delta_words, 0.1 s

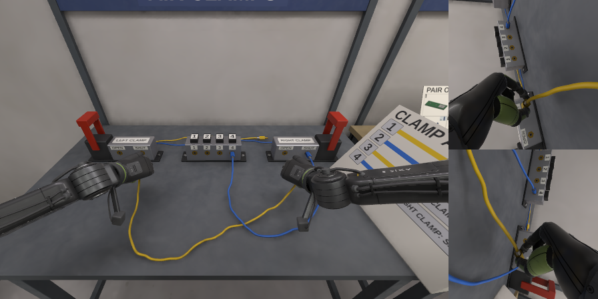R 241 448 439, 53 64 55, -73 3 68, 0, tips 15 34 123, 17 52 125, 6 45 63, -10 43 56, -22 42 51. L -281 449 462, -45 65 61, -82 -3 -57, 1, tips 13 -36 123, 23 -59 125, 7 -45 63, -10 -43 56, -22 -42 50. Base. Head 0 37. Camera 532, 0 61 79, 100 0 0

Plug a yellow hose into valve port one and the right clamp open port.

R right 1 up 4 away 27 ccw 9t503522491i505477489m500500500r500500500l501500501 L right 36 up 5 away 21 cw 8 tipright 1 close 1t506478491i497523489m500500500r500500500l501500501
